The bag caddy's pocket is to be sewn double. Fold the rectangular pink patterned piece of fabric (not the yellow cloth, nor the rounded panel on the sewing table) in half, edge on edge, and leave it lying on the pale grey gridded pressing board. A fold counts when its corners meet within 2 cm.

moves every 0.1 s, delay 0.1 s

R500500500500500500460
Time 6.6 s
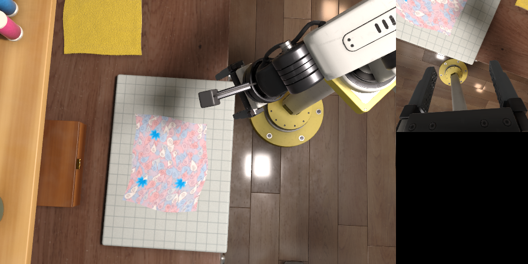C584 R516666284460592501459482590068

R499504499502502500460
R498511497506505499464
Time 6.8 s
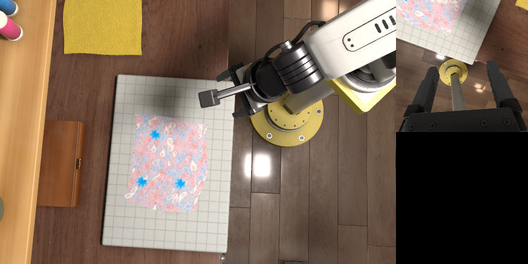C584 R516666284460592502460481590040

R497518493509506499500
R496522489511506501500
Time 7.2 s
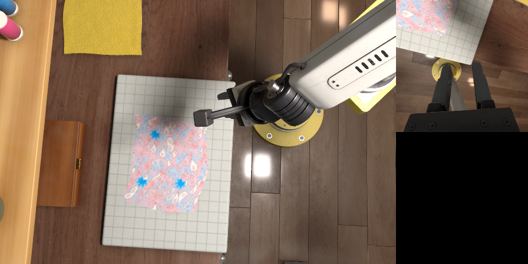C584 R514674281461590517467469589026

R495523486509505510500
R494521486507504513500
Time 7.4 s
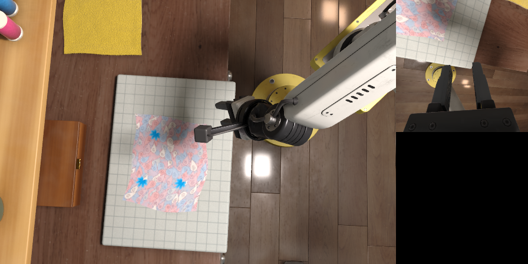C584 R513679278456586526472460587026

R493519486503502515500
R493518487500501516500
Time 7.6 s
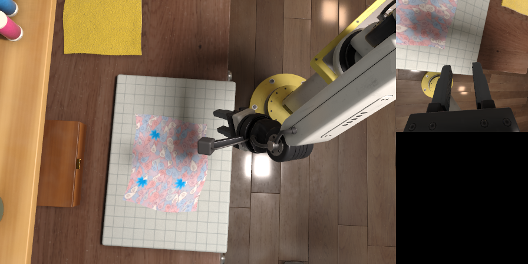C584 R512684275449580531479453586026

R494518488497501516500
R494517488493500516500
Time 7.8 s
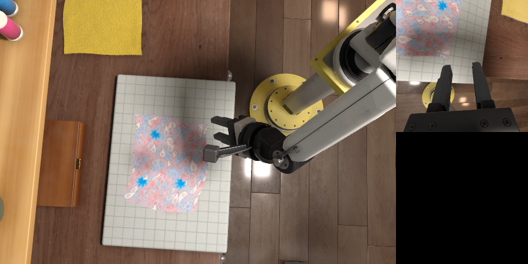C584 R510688272440573531485451586026

R494515488489500515500
R495514489486500514500
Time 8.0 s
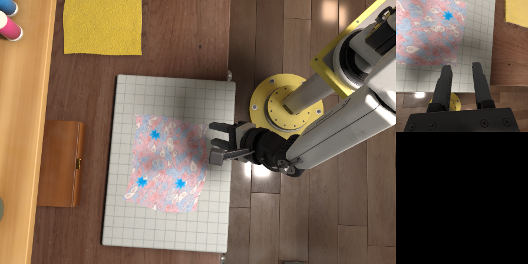C584 R509691269431568527490455589026

R495512491484500512500
R495510493482500509500
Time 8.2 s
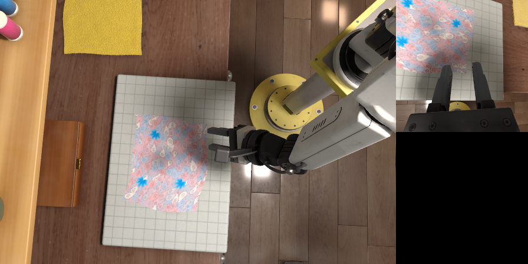C584 R508694267425563520494464593026

R496509494481501506500
R497508495481501505500
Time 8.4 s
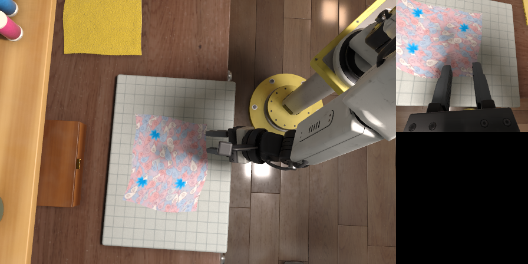C584 R507696266421560511496476597026

R497506495481502504500
R496505496481502502500
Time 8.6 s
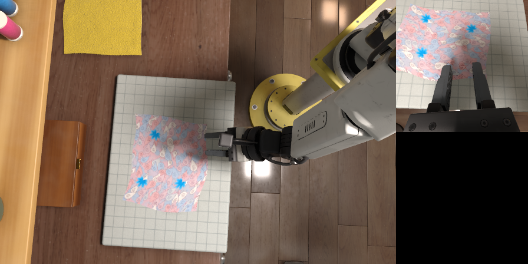C584 R506698265419559504497490599026

R497504500486502500500
R499503504493502500500
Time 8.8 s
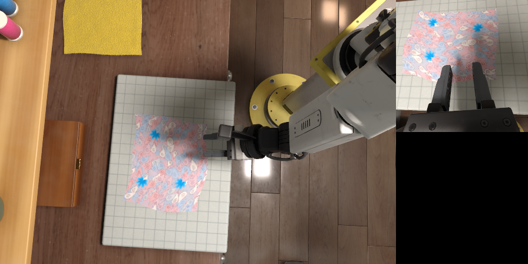C584 R506699264419558497499503600026

R501502504
hold
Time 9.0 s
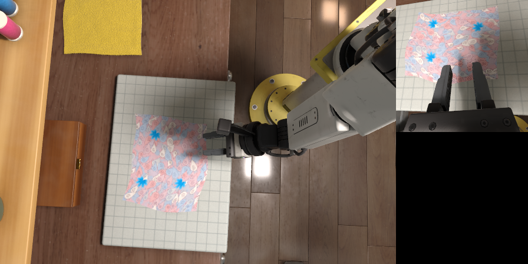C584 R506700265419558496500507600026

hold
hold
R496515510501500498497
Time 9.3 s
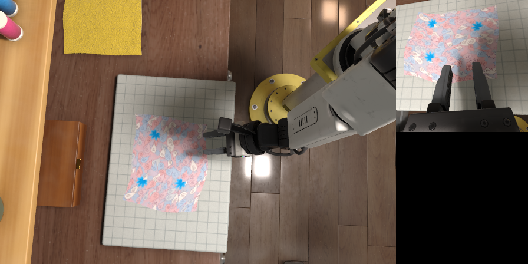C584 R506700265419558496500507600026

R493529519501500497497
R493532522501501497500
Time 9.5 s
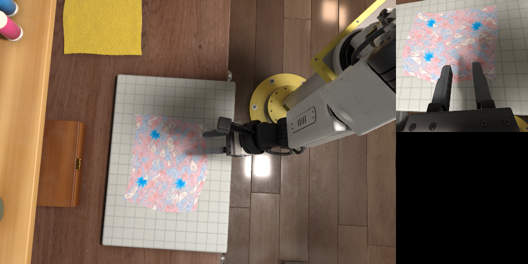C584 R505702267419559497500506600023

R494529519501501497500
R495526516502500496500
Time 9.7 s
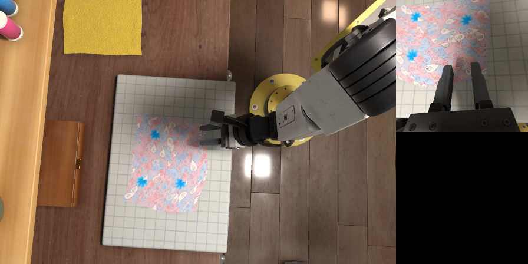C584 R504709271421561498501506600023

R496522513502500497500
R497517508501501498500
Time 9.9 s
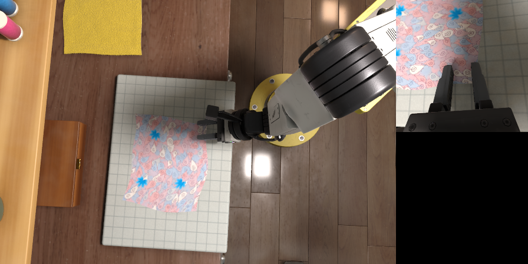C584 R502715275422563498501504600023

R499512503
R500506499
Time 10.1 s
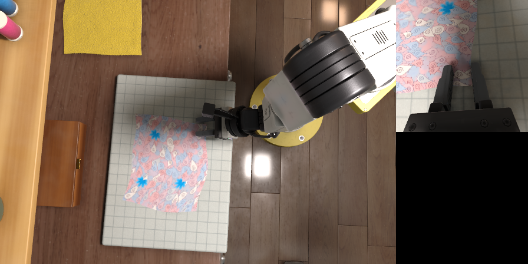C584 R502719277423564499502503600023

R500503498500500499496
R500504497
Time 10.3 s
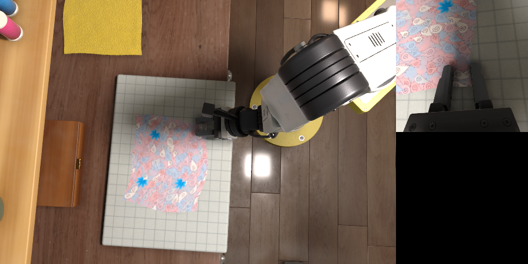C584 R502720277423564500502504600022

R500504497501499499493
R500503497501499499493
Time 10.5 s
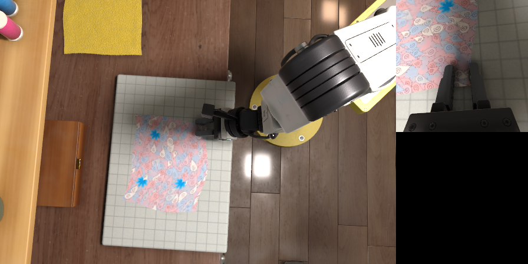C584 R502720276423564499502504600018

R500504498500500499494
R500504498
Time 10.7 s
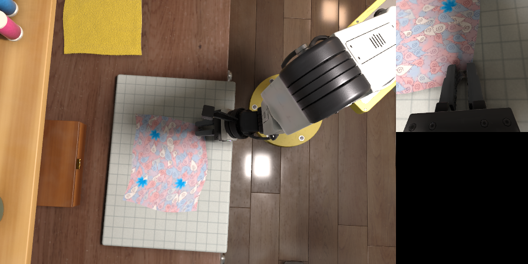C584 R502720276423564499502504600011

R501504498501500499497
R500504497
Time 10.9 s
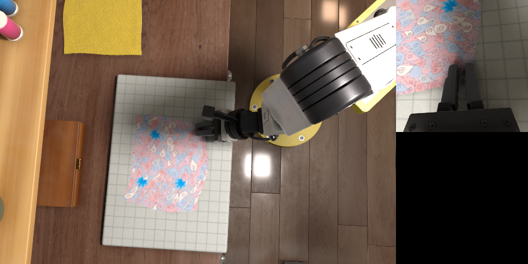C584 R502719275423564499502504600005

R500504497501500499497
hold
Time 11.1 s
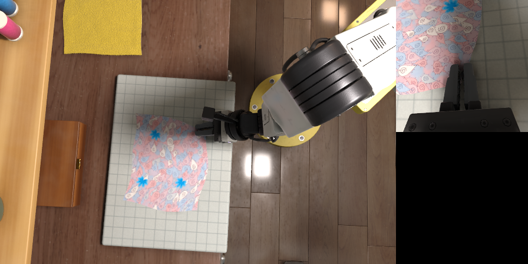C584 R502720275423563499502503600002

R500502498500501499500
R498492497501507499500
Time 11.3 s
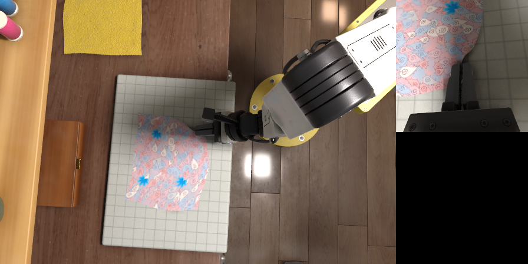C584 R502720275423563500503503600002

R494481496502514499500
R488477492502518499504
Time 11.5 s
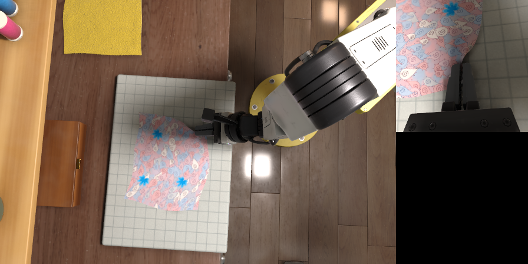C584 R501717274423564506510502600002

R482479488502518499500
R477485484501518500500
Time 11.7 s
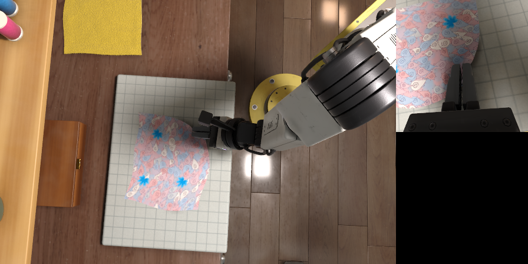C584 R499713273425564515520501598002

R474492482500519500500
R475498479500519500500
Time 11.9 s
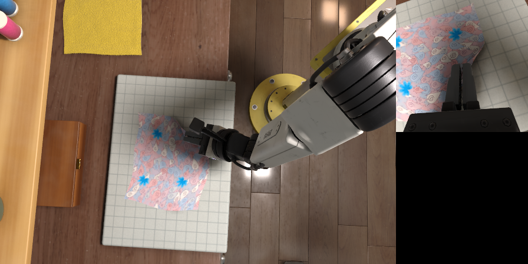C584 R494710270427564525532500595002

R479501477500519500500
R483503475500519500500
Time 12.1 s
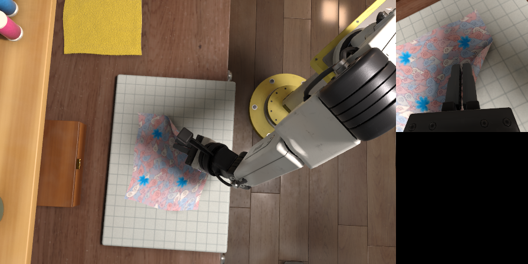C584 R488709265432564535545500589002

R487505474500518501500
R492506473501517501500
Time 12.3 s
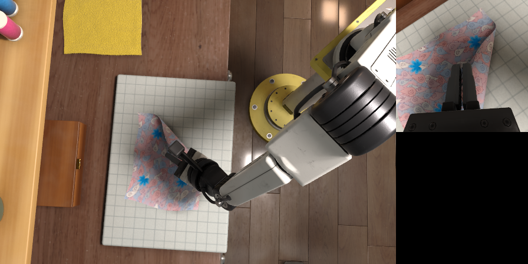C584 R484710260437564544558500582002

R497506473501515500500
R502506474500510500500
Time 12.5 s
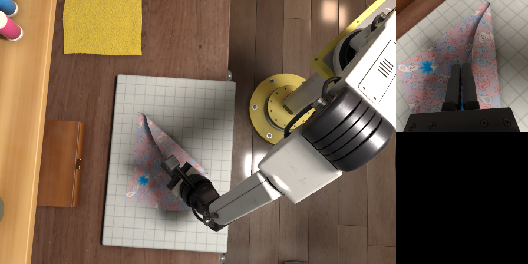C584 R482711254443563552568500574002

R506506475500505500500
R509505475500500500500
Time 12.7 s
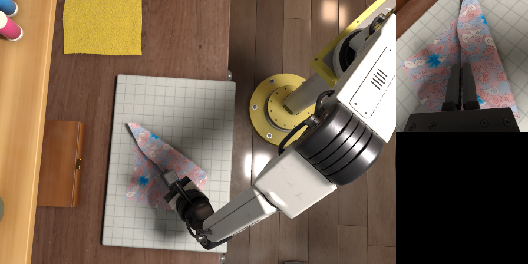C584 R483712248448563557573500568002

R511505477500495500500
R513505479500490500500
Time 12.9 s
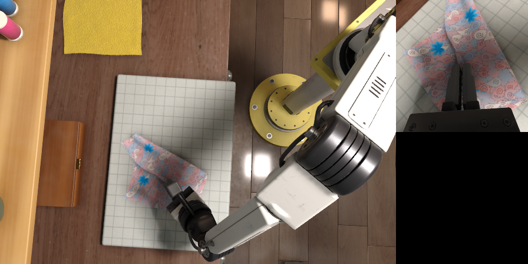C584 R484713243448563557574500567002

R513505481500487500500
R509503488499490500500
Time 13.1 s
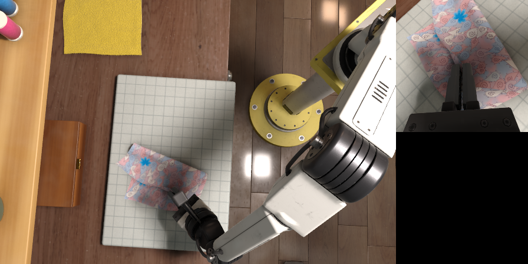C584 R487715238444563554569500572002

hold
hold
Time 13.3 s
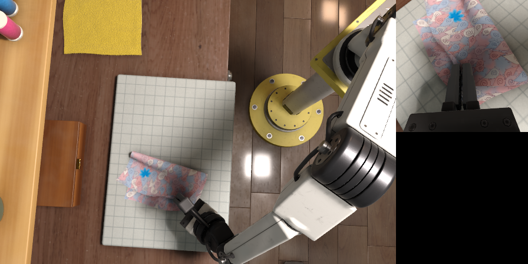C584 R489715235440563549563500578002

hold
hold
R504502496500492500500
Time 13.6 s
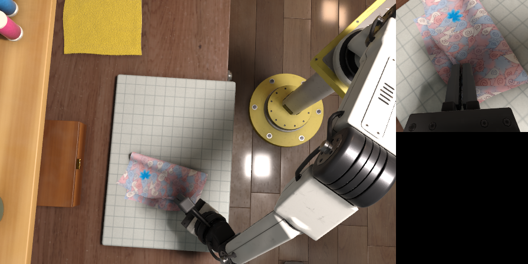C584 R489715235440564548562500578002

R509506492500485500500
R511507491500482500500
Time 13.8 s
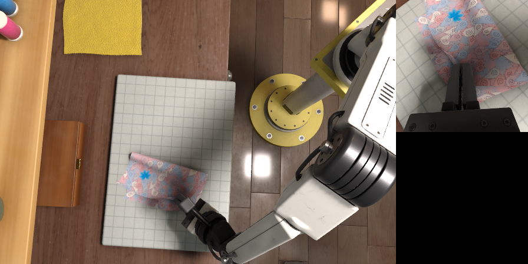C584 R490716234438564546559500581002

R510507493500482500500
R507505496500488500500
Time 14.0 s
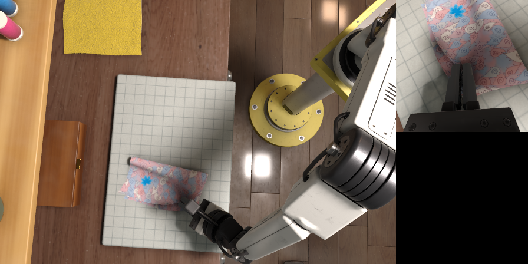C584 R492717232432563537548500588002

hold
hold
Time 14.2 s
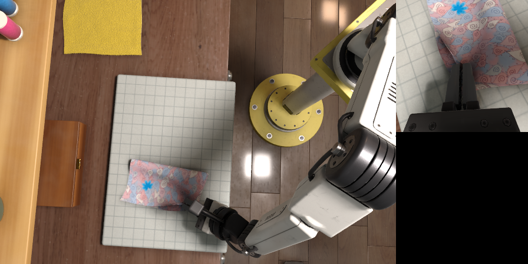C584 R494718231428563530538500592002

hold
hold
R500500500500500500516
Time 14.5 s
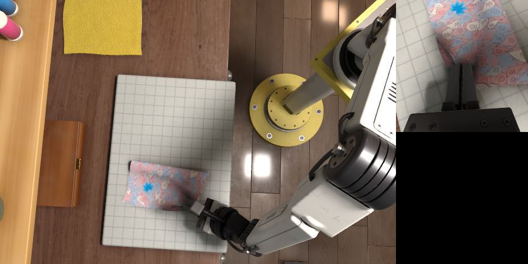C584 R494718231428563530538500592002

hold
hold
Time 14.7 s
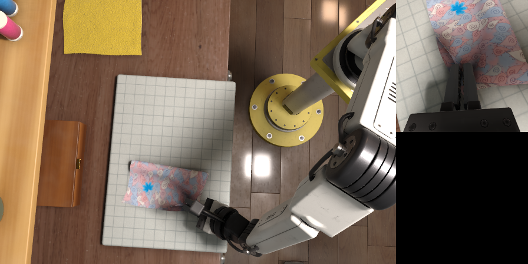C584 R494718231428563530538500592018

hold
R500494500500501500508
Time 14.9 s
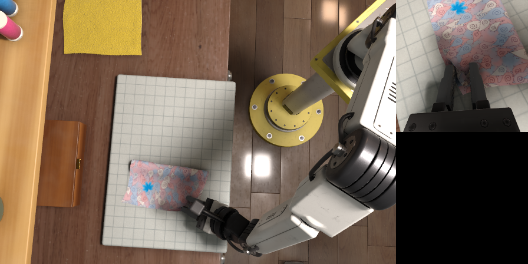C584 R494718231428563530538500592018

R500484500
R501473500500500500534
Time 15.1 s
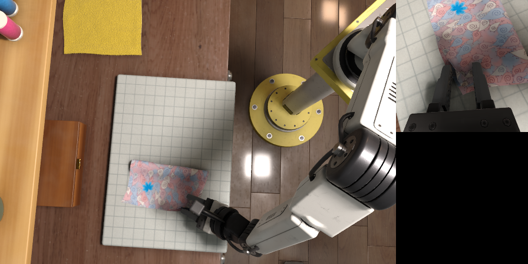C584 R494717231429563530539500592026

R504467499499501501500
R509465497498502501500
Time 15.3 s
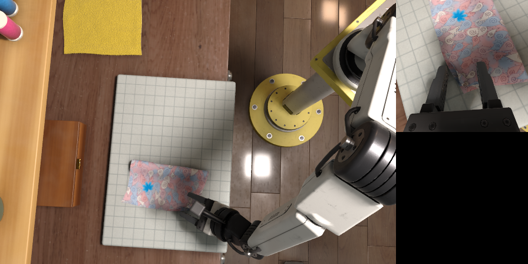C584 R494712231429563530539500592047

R513465496
R518470494500500499500
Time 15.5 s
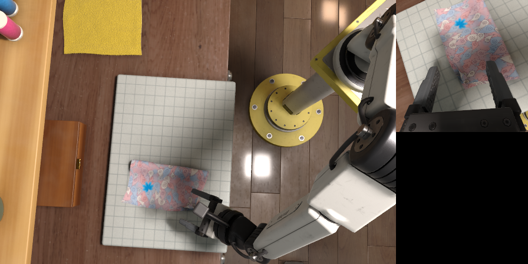C584 R496704231428563530540502592060

R525477491501498498500
R523485492502498498500
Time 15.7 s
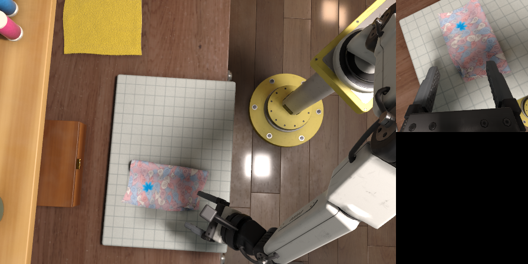C584 R501696229429564530540502592060

R511493496
hold
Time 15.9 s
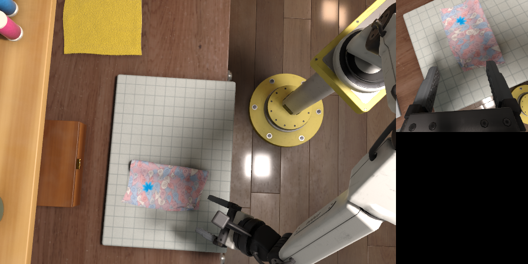C584 R506694228429564530538500592060

hold
R494510500499494501493
